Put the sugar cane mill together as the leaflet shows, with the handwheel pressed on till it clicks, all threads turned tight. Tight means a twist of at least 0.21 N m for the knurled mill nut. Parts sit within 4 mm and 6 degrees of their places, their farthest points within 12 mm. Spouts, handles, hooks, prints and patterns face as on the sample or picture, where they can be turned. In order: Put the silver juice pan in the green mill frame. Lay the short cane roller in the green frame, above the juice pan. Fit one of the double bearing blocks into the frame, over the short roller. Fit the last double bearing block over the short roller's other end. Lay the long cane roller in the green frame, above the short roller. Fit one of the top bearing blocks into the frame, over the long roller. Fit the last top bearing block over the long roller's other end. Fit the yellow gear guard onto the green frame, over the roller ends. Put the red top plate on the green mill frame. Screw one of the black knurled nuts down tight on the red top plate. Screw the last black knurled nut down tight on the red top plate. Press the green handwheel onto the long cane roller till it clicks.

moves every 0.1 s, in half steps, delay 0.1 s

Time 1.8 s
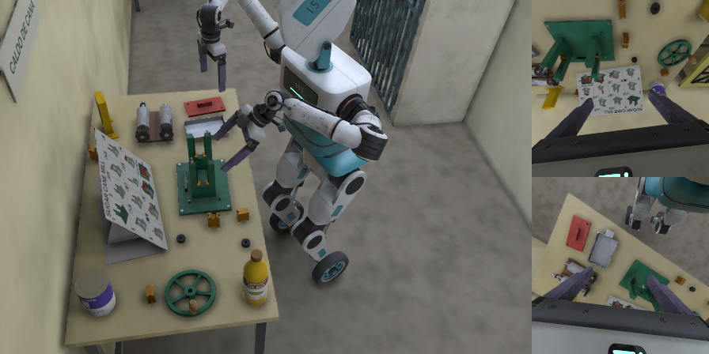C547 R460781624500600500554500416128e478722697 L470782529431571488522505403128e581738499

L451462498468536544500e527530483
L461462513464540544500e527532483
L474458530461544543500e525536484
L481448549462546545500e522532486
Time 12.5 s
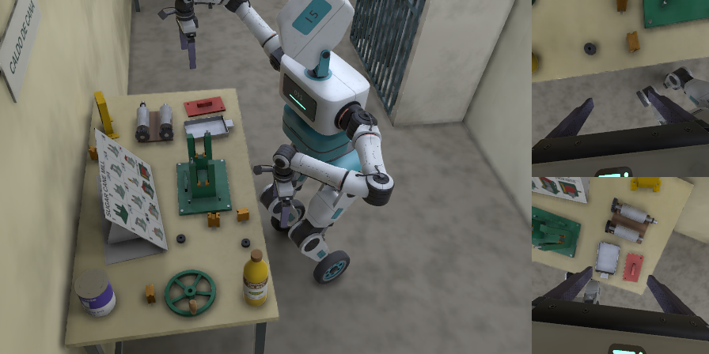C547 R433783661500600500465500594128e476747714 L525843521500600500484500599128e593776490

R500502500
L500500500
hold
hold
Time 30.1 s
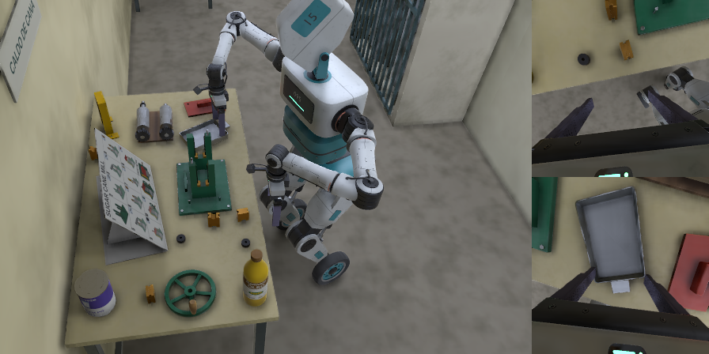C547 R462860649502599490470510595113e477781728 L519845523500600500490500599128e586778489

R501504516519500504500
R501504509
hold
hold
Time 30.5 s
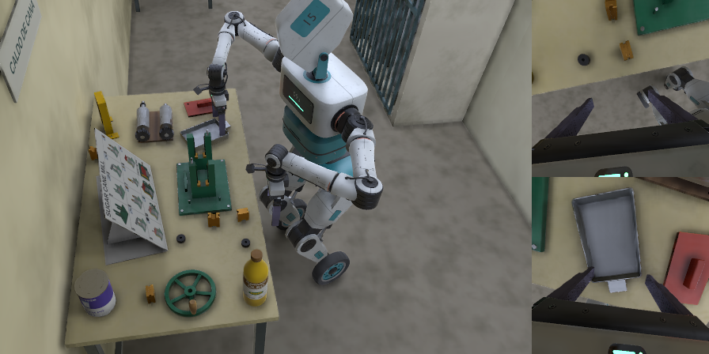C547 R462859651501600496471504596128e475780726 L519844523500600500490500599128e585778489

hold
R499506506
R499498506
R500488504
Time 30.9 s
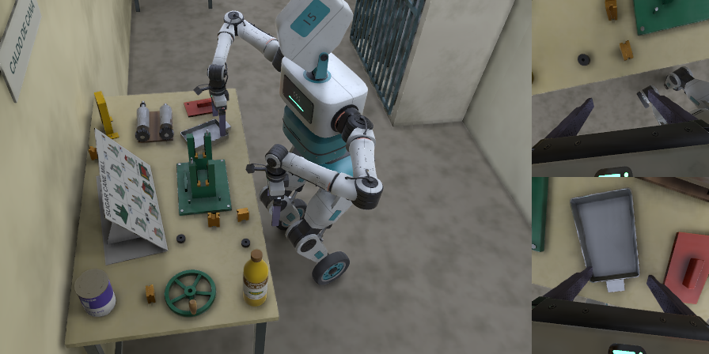C547 R462859651501600497470503595128e475780726 L519844523500600500490500599128e586778489

R501468502
R501454502
R500460500
R500476500
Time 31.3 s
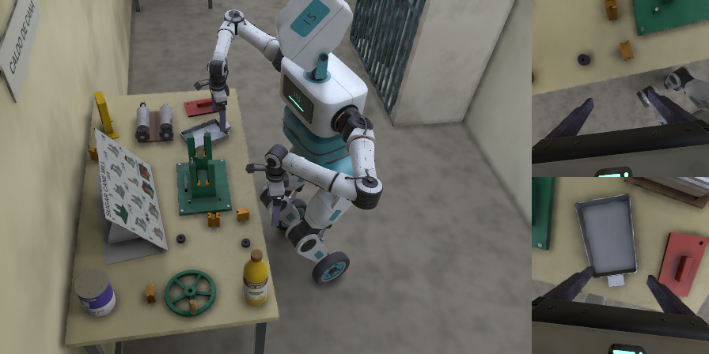C547 R462852651500600499470501595128e475778725 L519844523500600500490500599128e586778489

R500488500
hold
hold
hold
R500492500
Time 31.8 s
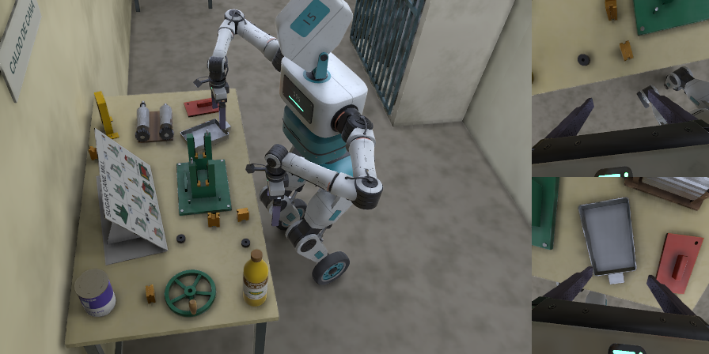C547 R462849651500600500470500595128e475778725 L519844523500600500490500599128e586778489

R499478498500498500500
R496462493500492500500
R494454487500484500500
R493470481500474500500
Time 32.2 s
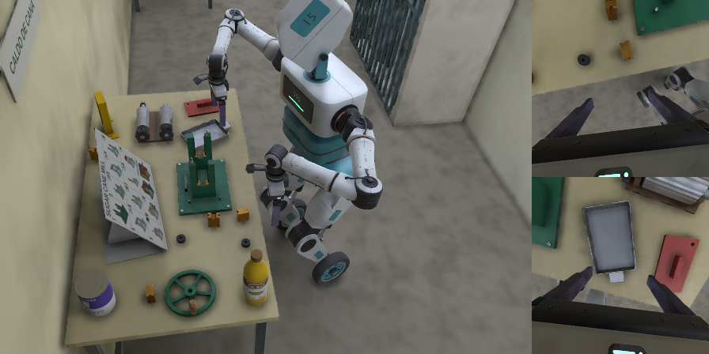C547 R461845651500600500468500595128e475776725 L519845523500600500490500599128e586778489

R491494478500468500500
R492524479500470500500
R495542484500476500500
R497542492e493498488
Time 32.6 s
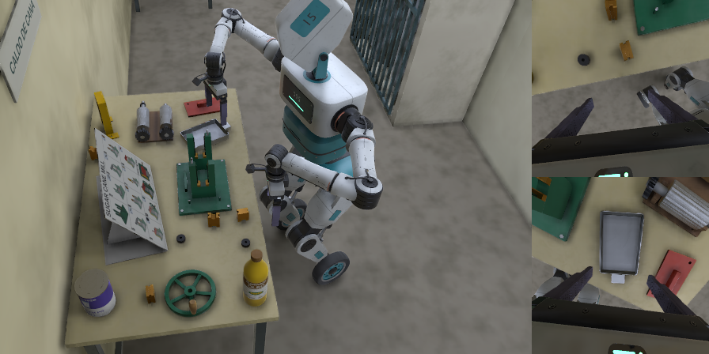C547 R460843646500600500449500586128e471774721 L519845523500600500490500599128e586778489

R498530497500496500500e497498495
R499514498
hold
hold
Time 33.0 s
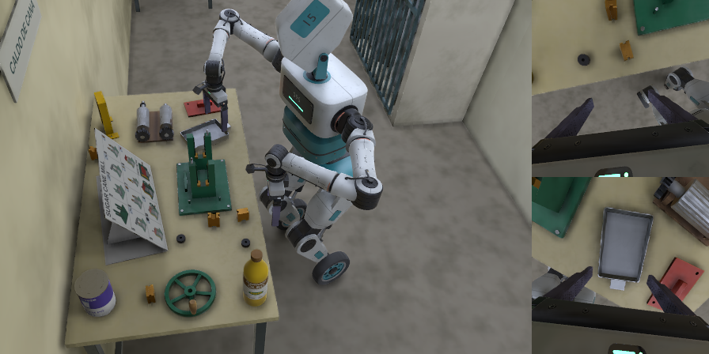C547 R459849645500600500443500582128e470774719 L519845523500600500490500599128e586779489

hold
hold
R504510502
R508522505
R509536506
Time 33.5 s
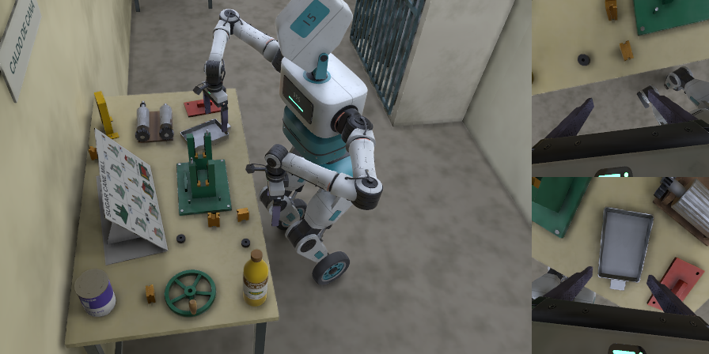C547 R459850645500600500443500582128e470774719 L519845523500600500490500599128e586779489

R509544506
R505544504
R504540502
R500532500
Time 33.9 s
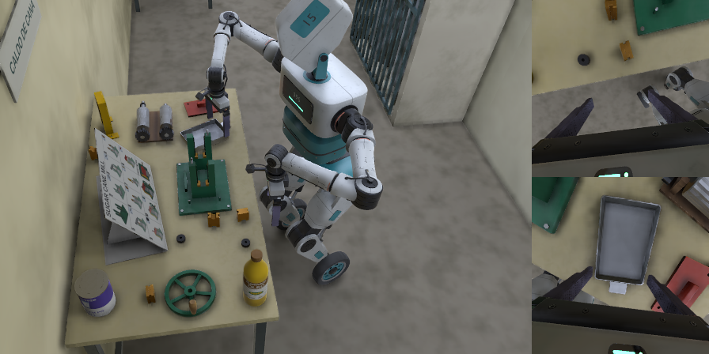C547 R461859647500600500444500583128e470777720 L519845523500600500490500599128e586779489

R500524500
R500514500
hold
hold
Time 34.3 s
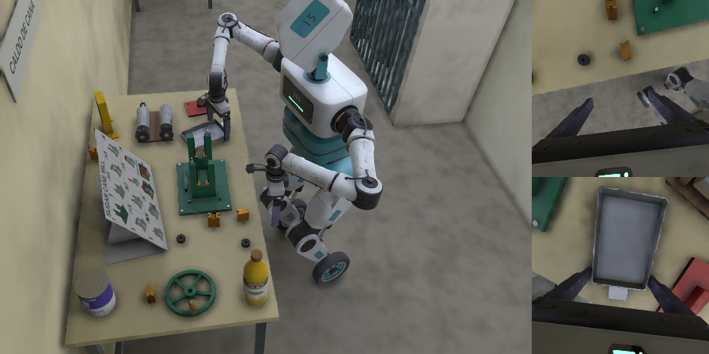C547 R461864647500600500443500583128e469779719 L519845523500600500490500599128e586779489

R500500500500500500495
hold
hold
R500500500500500500495
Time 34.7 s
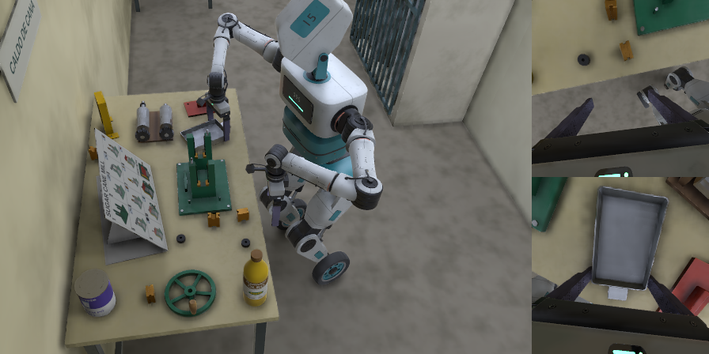C547 R461864647500600500443500583123e469779719 L519845523500600500490500599128e586779489

hold
R500500500500500500495
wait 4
R500488500
R500474500
R498454497499502503500
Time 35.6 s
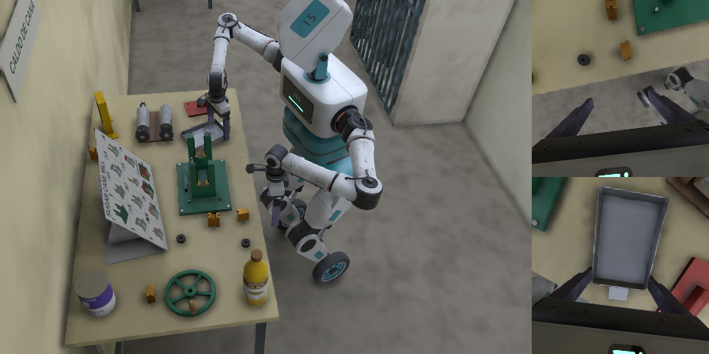C547 R462864647501600500443500583119e469779719 L519845523500600500490500599128e586779489

R500434493
R501420490e504472500
R500414486498502501500e501466490
R502414477498504501500
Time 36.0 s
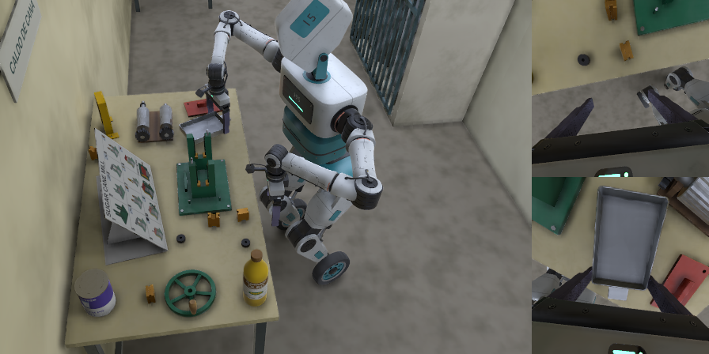C547 R462851646500600500444500583119e470775720 L519845523500600500490500599128e586779489

R504414472498506501500
R504412462499508503500
R507410451499510503500
R509414443498510501500e487442445
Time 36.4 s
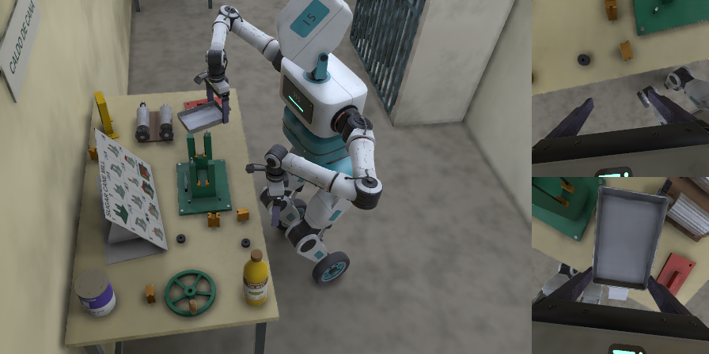C547 R462832640500600500448500586119e468767714 L519845523500600500490500599128e585779489

R510418437498512501500e491440440
R510422433498514501500e492442432
R510428425498514501500e495446428
R512434417498514501500e498448421
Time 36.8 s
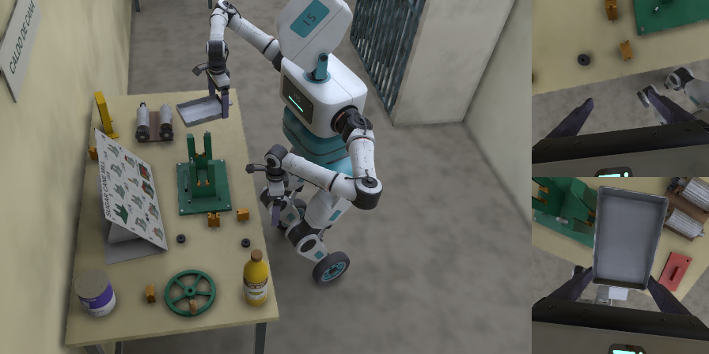C547 R464814626501600501457500590119e465754700 L519845523500600500490500599128e585779489

R514444413499516503500e501452415
R514458406499518503500e506458411
R515472403497520502500e509466409
R514484402497520502500e512476410
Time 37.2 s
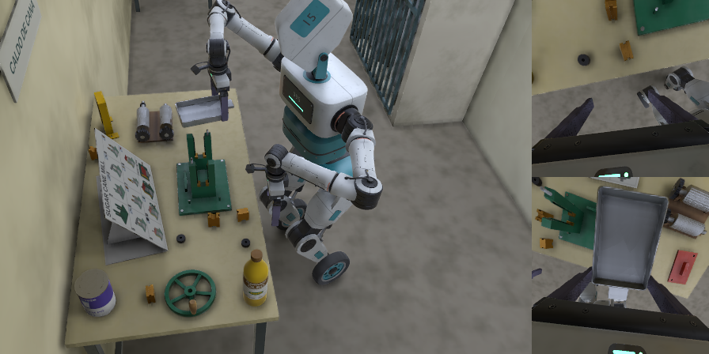C547 R467802607501600501468499595119e465744681 L519845523500600500490500599128e585778489

R514492406499518503500e513482412
R512502424499514503500e512492429
R508510448497510502500e507498455
R501514476
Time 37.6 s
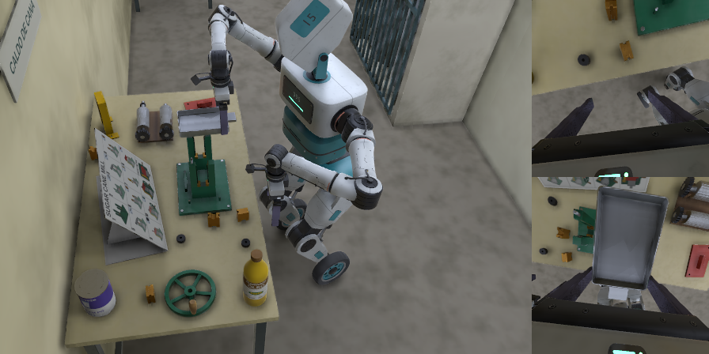C547 R471801587501600501481499598119e468740661 L519845523500600500490500599128e585778489

R499514494
R500512500
R500510500
hold
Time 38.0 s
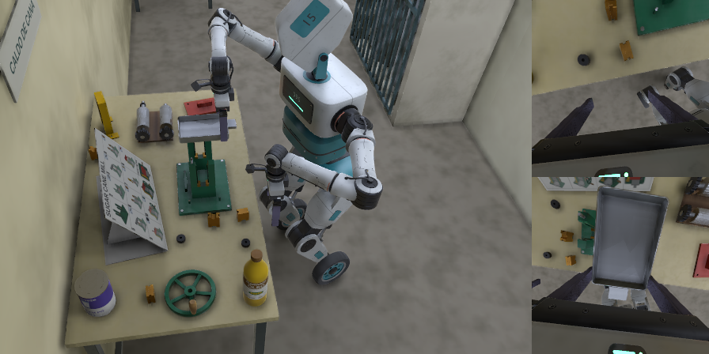C547 R471804584501600500483500599119e467741659 L519845523500600500490500599128e585779489

hold
R498496501499502503500
hold
hold
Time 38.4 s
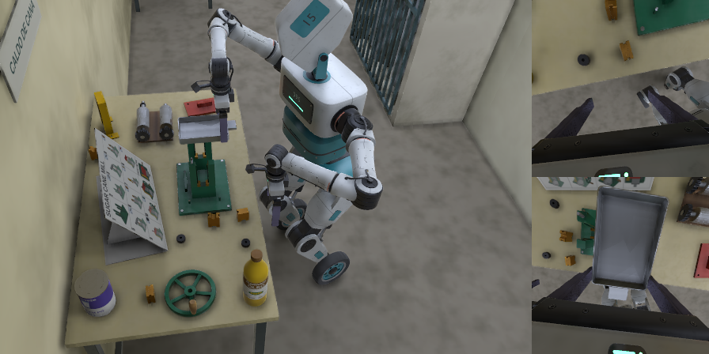C547 R471805584500600500484500599119e467741659 L519845523500600500490500599128e586779489

hold
R504500491
R508502479
R513504464500500504500
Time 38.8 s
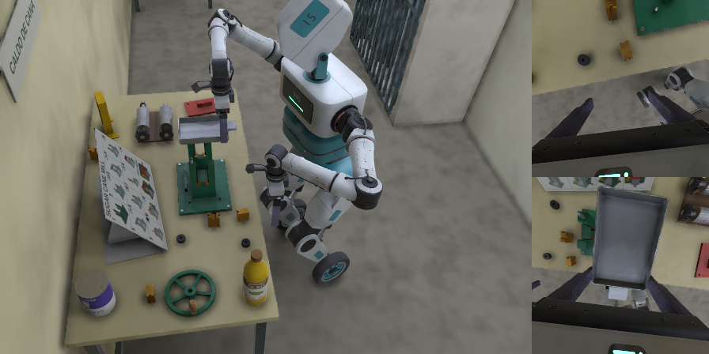C547 R471805583500600500484500599119e467741659 L519845523500600500490500599128e586779489

R514508458
R511524465
R505540478
R502554492
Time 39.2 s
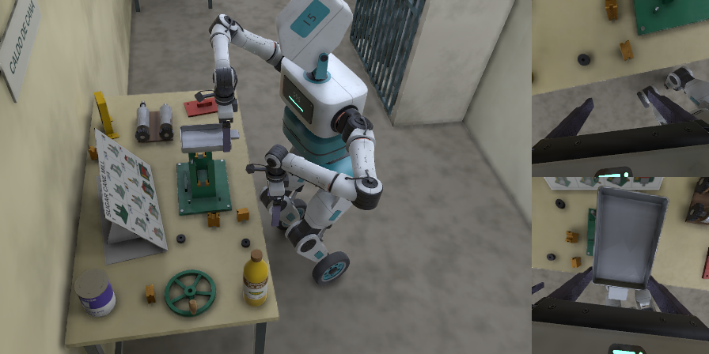C547 R474810575499600500484500599119e469742650 L519845523500600500490500599128e586779489

R502560499
R500562500
R500560500
R500562500
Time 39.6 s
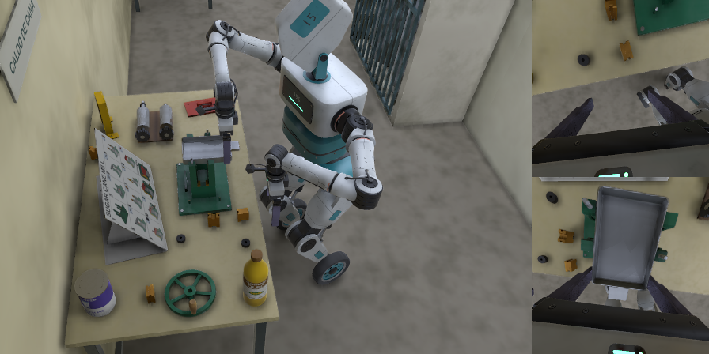C547 R474824574499600500484500599119e466747649 L519845523500600500490500599128e586779489

R500562500
R500562500
R500560500e494520490
R500560500e495520489
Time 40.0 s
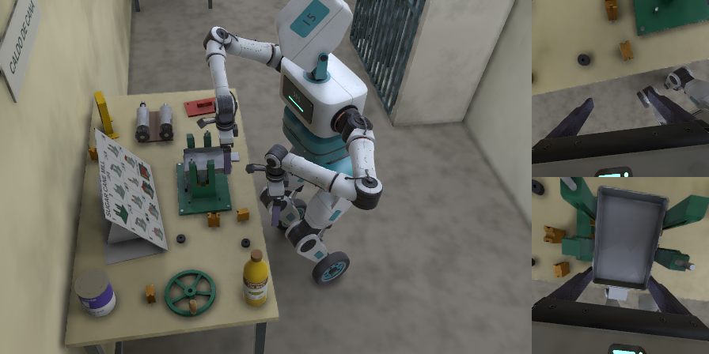C547 R474838574499600500484500599119e464753647 L519845523500600500490500599128e586779489

R500560500e494524487
R498560501e493526488
R498556501e494524490
R500544500e498518489
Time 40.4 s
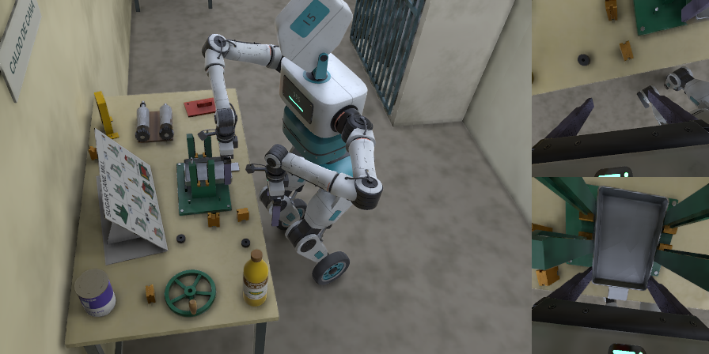C547 R474852574499600500484500599119e462759644 L519845523500600500490500599128e586778489

R500532500e499512491
R500522500e500506496
R501522502e496514498
R498518501e493522500
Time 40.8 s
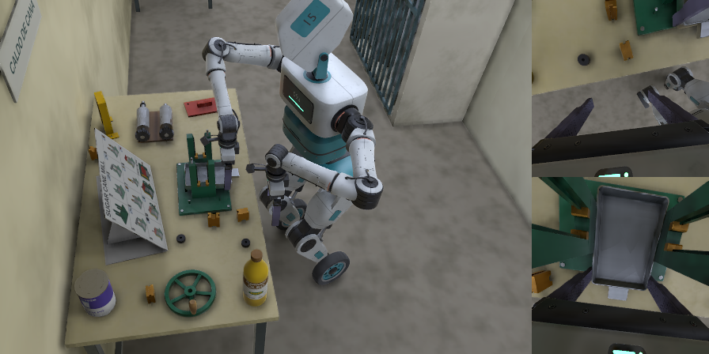C547 R473858574494600499485500599119e462761642 L519845523500600500490500599128e586778489

R494512501e492518505
R494510501e492518505
R494510501e492518505
R497508502e492518505
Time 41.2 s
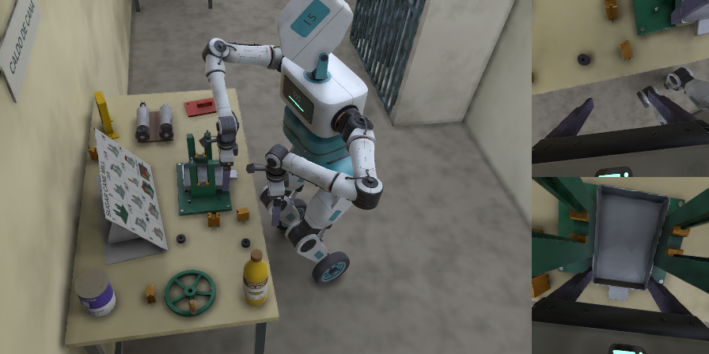C547 R471859573493600499484500599119e462762642 L519845523500600500490500599128e586779489

Re492518505
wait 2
R502510503
hold
R502508503
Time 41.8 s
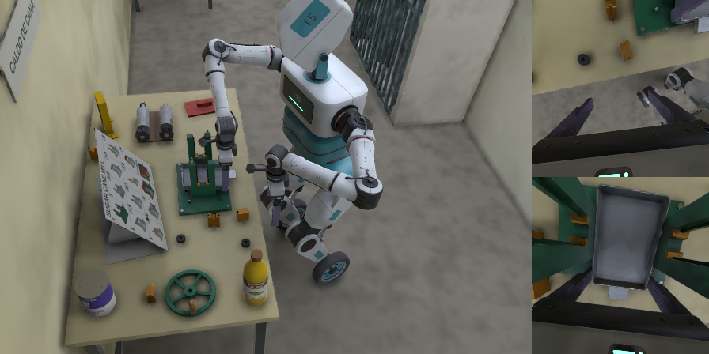C547 R470859573493600499484500599119e462762642 L519845523500600500490500599128e586779489

R502508503
hold
hold
R502508503
R499508503
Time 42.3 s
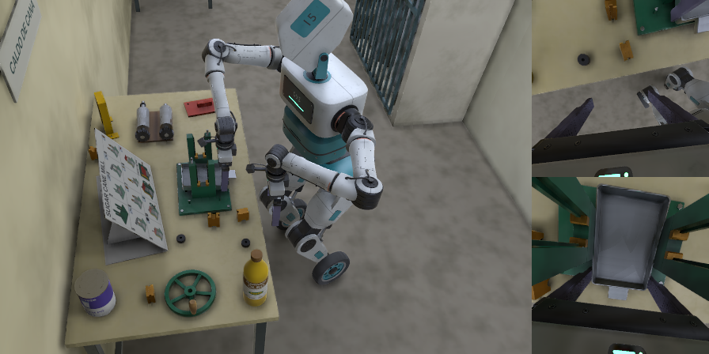C547 R470859573494600499484500599119e462762642 L519845523500600500490500599128e586779489

hold
hold
hold
R503502505
R505494504
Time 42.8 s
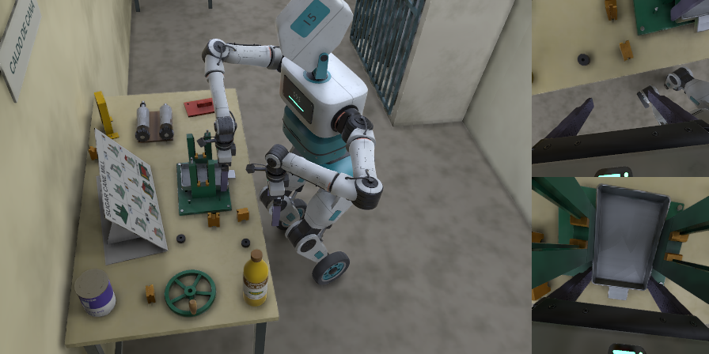C547 R470859573494600499484500599119e462763642 L519845523500600500490500599128e586779489

R509488504
R515484505
R521488503
R524492504
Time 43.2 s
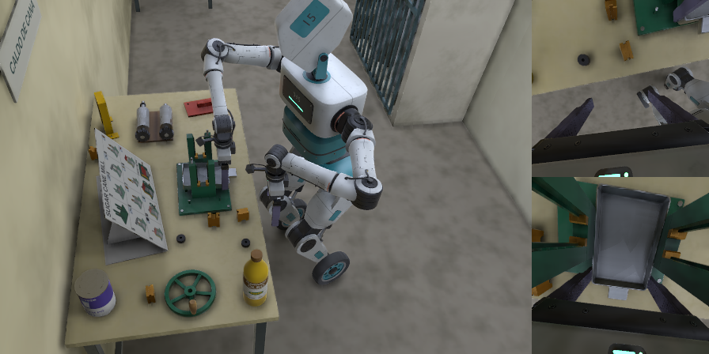C547 R472857574499600500484500599119e461763643 L519845523500600500490500599128e586779489

R524496504
R518496503
R510496501
hold
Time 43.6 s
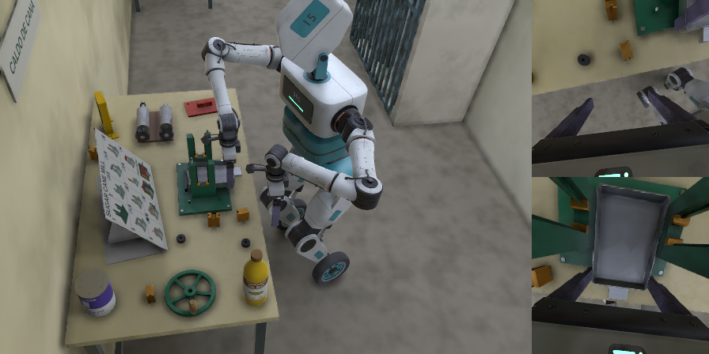C547 R477857575499600500484500599119e462761643 L519845523500600500490500599128e586779489

hold
hold
R500502500499500498500
R500508500500500496500
R499512498500498496500
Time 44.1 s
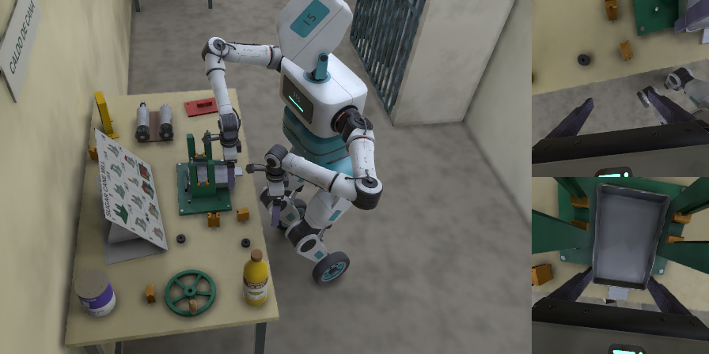C547 R477857575500600500484500599119e461762643 L519845523500600500490500599128e586779489

R499514498501498497500
R494508499
R490502499
R489498497
